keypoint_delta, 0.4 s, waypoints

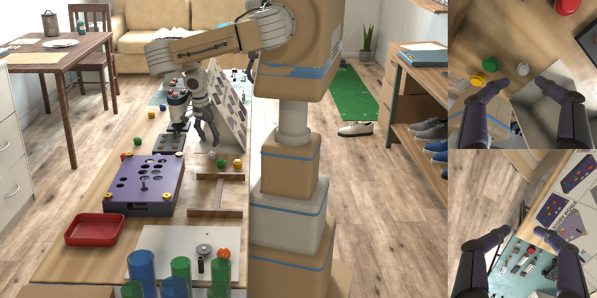R 137 587 1941, 0 100 0, -92 0 -39, 36, tips 0 -27 146, 0 26 147. L -65 670 1493, 14 98 12, -65 0 76, 40, tips 0 28 146, 0 -28 147. Base. Camera 749, -1 43 90, 100 2 0

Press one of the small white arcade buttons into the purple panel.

R500500500496500498504500502i500500500 L507504505495500506505500502t500501500i500500500
